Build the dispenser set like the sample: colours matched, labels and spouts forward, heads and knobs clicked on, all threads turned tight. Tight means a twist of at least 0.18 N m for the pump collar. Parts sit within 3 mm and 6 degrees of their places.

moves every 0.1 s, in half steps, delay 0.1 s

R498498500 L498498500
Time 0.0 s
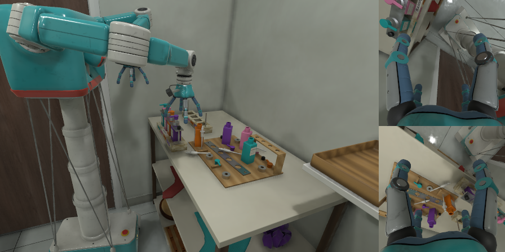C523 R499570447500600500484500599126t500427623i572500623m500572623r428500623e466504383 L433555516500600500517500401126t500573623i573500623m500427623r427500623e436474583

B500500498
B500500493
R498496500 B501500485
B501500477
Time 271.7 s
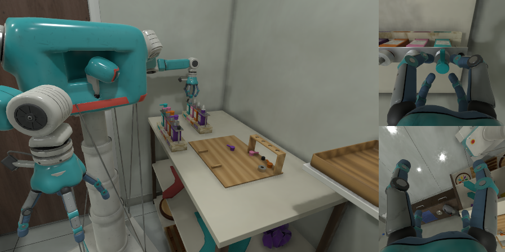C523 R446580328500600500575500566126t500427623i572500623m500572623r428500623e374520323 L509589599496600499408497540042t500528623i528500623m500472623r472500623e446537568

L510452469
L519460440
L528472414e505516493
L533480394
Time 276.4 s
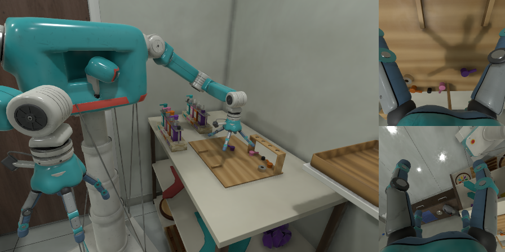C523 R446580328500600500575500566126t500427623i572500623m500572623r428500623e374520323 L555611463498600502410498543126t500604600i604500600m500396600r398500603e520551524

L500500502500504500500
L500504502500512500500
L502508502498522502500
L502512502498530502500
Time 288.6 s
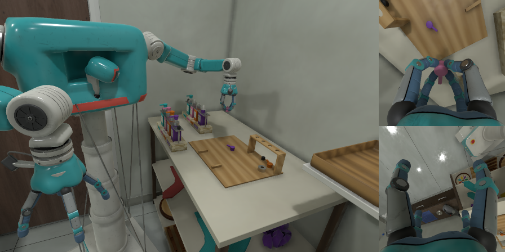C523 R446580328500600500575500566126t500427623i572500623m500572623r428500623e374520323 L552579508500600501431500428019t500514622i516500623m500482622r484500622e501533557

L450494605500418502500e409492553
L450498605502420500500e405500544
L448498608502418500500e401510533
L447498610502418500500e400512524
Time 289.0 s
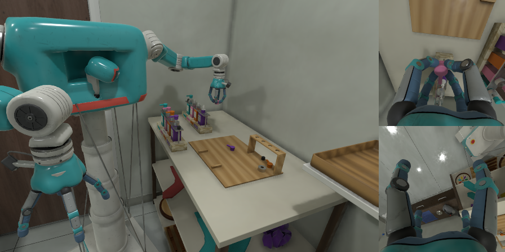C523 R446580328500600500575500566126t500427623i572500623m500572623r428500623e374520323 L541578531499600501486501401019t500514622i516500623m500482622r484500622e479533567

L448500608502418500500e408510516
L448498606500420500500e415512507
L450498607500420500500e423520498
L450502607502420500500
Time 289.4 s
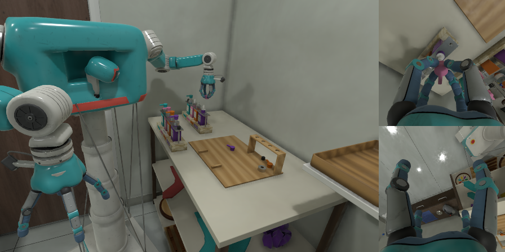C523 R446580328500600500575500566126t500427623i572500623m500572623r428500623e374520323 L529578555499600501547501412019t500514622i516500623m500482622r484500622e460537569

L448504606502420502500
L448504604500422502500
L455510593500430500500
L466522575502444500500
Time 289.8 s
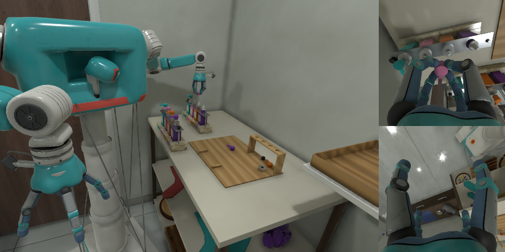C523 R446580328500600500575500566126t500427623i572500623m500572623r428500623e374520323 L518580577498600501588502453019t500514622i516500623m500482622r484500622e449539567

L479528549502464500500
L490526523500484500500i478499487m501522488r521499488
L497516506
L500506500
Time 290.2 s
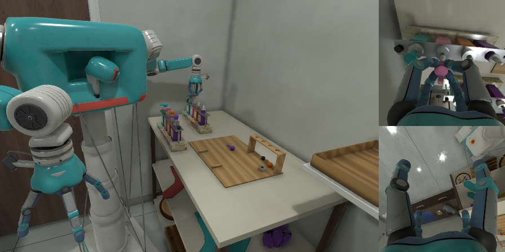C523 R446580328500600500575500566126t500427623i572500623m500572623r428500623e374520323 L515585584497600501595503468019t500514622i516500623m500482622r484500622e447541566

hold
Li478499487r521499488
Li478499487m501522487r521499488
Li478499487m501522487r521499488
L500498500t500484491i474499484m501526484r525499485
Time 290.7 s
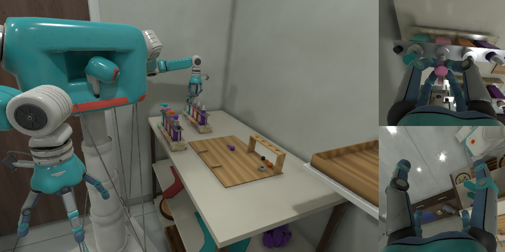C523 R446580328500600500575500566126t500427623i572500623m500572623r428500623e374520323 L515586584497600501595503468019t500514622i516500623m500482622r484500622e447541566

L502504498t500476484i466499473m501535474r534499474
L505512497500502502500t500475483i464499471m501536472r535499472
L504516499i464499471r534499472
L502514500i465499471r534499472
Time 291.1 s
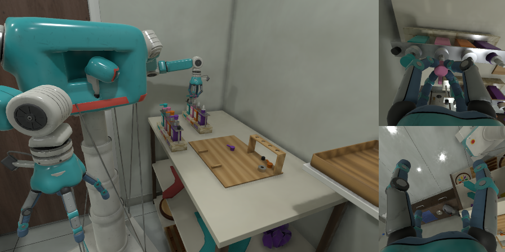C523 R446580328500600500575500566126t500427623i572500623m500572623r428500623e374520323 L516588583496600501594504467018t500514622i516500622m500482622r485500622e448542566

L500510500
L498510500i465499471r534499473
L498514500i465499471r534499472
L498518500i465499472m501536472r534499473
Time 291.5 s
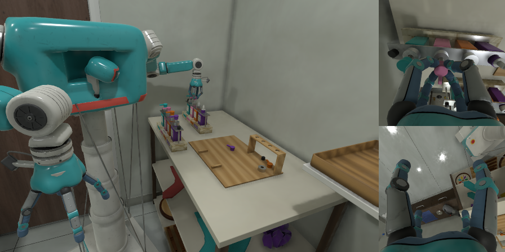C523 R446580328500600500575500566126t500427623i572500623m500572623r428500623e374520323 L516590583497600501594503467018t500513622i516500622m500482622r485500622e448543565

L498524502i465499472m501536472r534499473
L498530502i465499472m501536472r534499473
L498530502t500475482m500535473
L498524502
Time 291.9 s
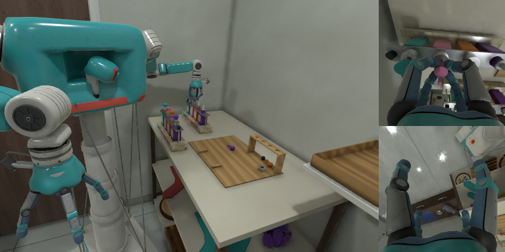C523 R446580328500600500575499566126t500427623i572500623m500572623r428500623e374520323 L516593583497600501594504467015t500512621i514500621m500483621r486500621e448544565

L498512502
L496504499
L498496502
L498488502
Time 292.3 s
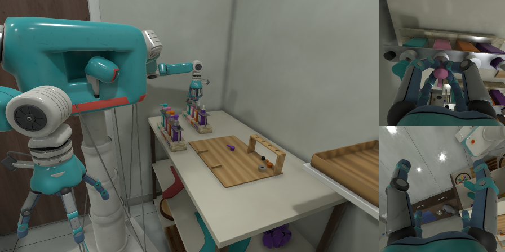C523 R446580328500600500575500566126t500427623i572500623m500572623r428500623e374520323 L516593583496600501594504467015t500512621i514500621m500483621r486500621e448544565

L498486500
hold
hold
L498498500
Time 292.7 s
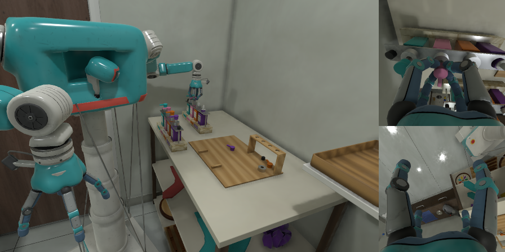C523 R446580328500600500575500566126t500427623i572500623m500572623r428500623e374520323 L516592583496600501594504467015t500512621i514500621m500483621r486500621e447544565

hold
hold
L500496500
L500498500
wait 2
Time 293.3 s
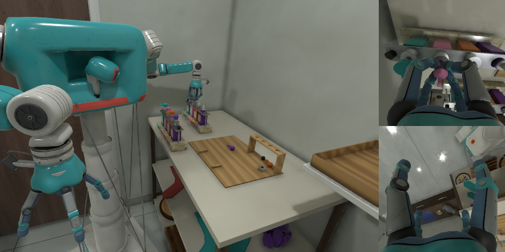C523 R446580328500600500575500566126t500427623i572500623m500572623r428500623e374520323 L515593583496600501594504467015t500512621i514500621m500483621r486500621e447544565

hold
Lt500479485i468500476m500533476r531500476
L500492500t500489494i483500491m500518491r517500491
L500490500t500501500i499500500m500501500r501500500
Lt500502500i501500500m500499500r499500500
Lt500502499i502500499m500498499r498500499
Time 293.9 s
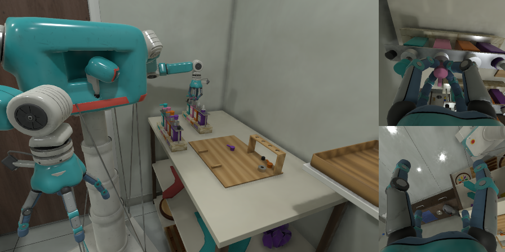C523 R446580328500600500575500566126t500427623i572500623m500572623r428500623e374520323 L516592583496600501594504467019t500514622i516500622m500482622r484500622e448544565

L500494500t500502499i502500499m500497499r498500499
Lt500507500i505500500m500495500r495500500
Lt500509501i506500501m500494501r493500501
L498496500m500496501
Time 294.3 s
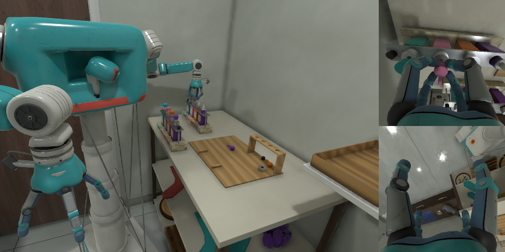C523 R446580328500600500575500566126t500427623i572500623m500572623r428500623e374520323 L516591583496600501594504467028t500519622i520500622m500478622r481500622e448544565

L500484500t500504501m500499501
L500468500
L501442494500502500500
L505426483500506500500
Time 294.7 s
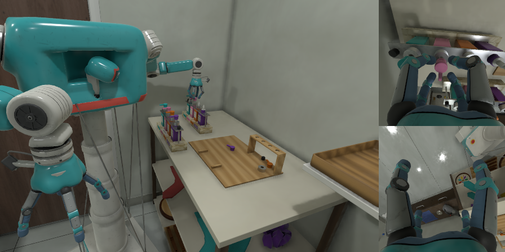C523 R446580328500600500575500566126t500427623i572500623m500572623r428500623e374520323 L516587583496600501594504467036t500524623i524500623m500475623r476500623e448541566

L517446460502514500500
L530480434504522501500
L543506410506530501500
L547522397508536503500
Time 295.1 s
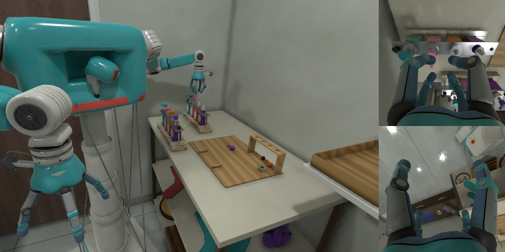C523 R446580328500600500575500566126t500427623i572500623m500572623r428500623e374520323 L521578572497600504589505455036t500524623i524500623m500475623r476500623e453540567

L548528395508538503500
L547530399508536501500
L545528400506536499500e565514488
L545526400506536499500e570512484
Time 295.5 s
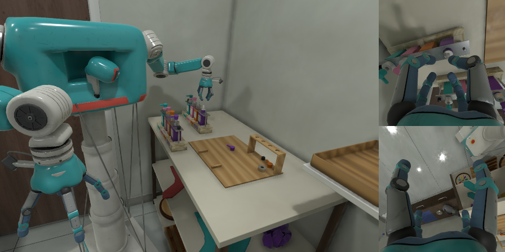C523 R446580328500600500575500566126t500427623i572500623m500572623r428500623e374520323 L532585549497599511573510432036t500524623i524500623m500475623r476500623e467544565

L545528396506536499500e577514477
L548530395506536499500
L547528397507536497500
L547526399507536497500
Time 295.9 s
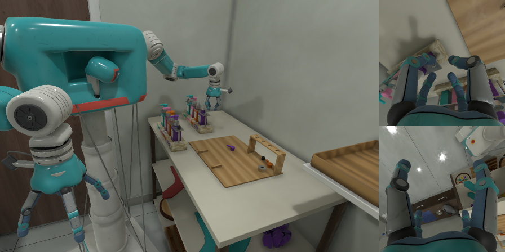C523 R446580328500600500576500566126t500427623i572500623m500572623r428500623e373520323 L542591527501599517551514415036t500524623i524500623m500475623r476500623e485547558

L545526400505536497500
L545528400505536497500
L545528398505536497500
L545528396505536495500
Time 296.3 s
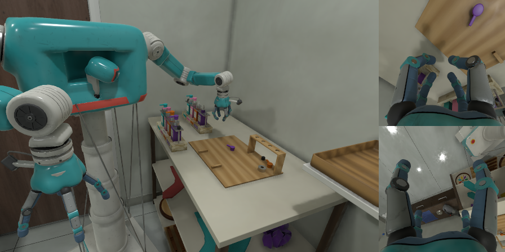C523 R446580328500600500575500566126t500427623i572500623m500572623r428500623e373520323 L553598505508598521526518405036t500524623i524500623m500475623r476500623e502551546

L545528396505538495500
L545528398505538495500e557512423
L545526400505536493500e549510423
L542526402503534492500e541512420
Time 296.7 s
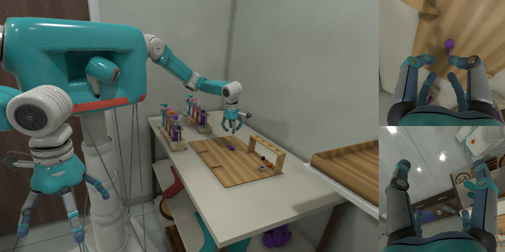C523 R446580328500600500576500566126t500427623i572500623m500572623r428500623e373520323 L564605482518596522499522402036t500524623i524500623m500475623r476500623e515554528

L543528400503536494500
L545528396503538492500
L545528396501538492500
L544528402501536492500
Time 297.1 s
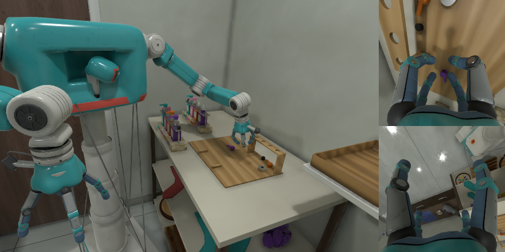C523 R446580328500600500575500566126t500427623i572500623m500572623r428500623e373520323 L574612459528594518473526407036t500524623i524500623m500475623r476500623e522556509

L538532415501530492500
L529536432501524494500
L515532460501514496500
L506522487500506498500
